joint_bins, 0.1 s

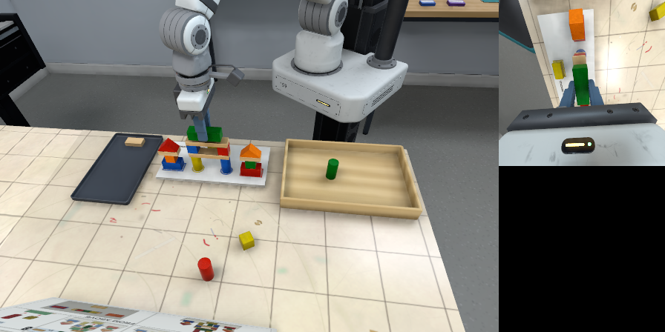R joints -6 26 109 -1 45 59, 554 51 137, -1 -1 -100, 80 61 -1, 24. Torso joints 437. Base. Camera 847 527 566, -47 -53 -71, -72 70 -4

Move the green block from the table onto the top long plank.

128 128 129 128 127 128 1 128 128 128 128
